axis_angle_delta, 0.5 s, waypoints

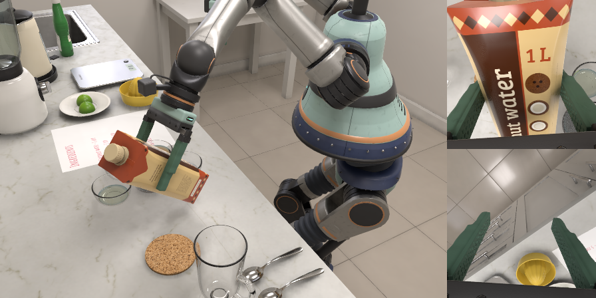R 410 31 182, 0 0 -100, 0 100 0, 80. L 373 607 155, 25 53 -81, 91 -41 1, 76. Camera 76 1139 643, 22 -78 -58, -96 -29 2

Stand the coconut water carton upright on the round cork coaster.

right position: 0.0 -0.1 0.0; rotation: 0.83 -0.56 0.06 0.1
left position: -3.6 2.9 2.4; rotation: 0.58 -0.10 0.81 32.1; gripper: 6.6
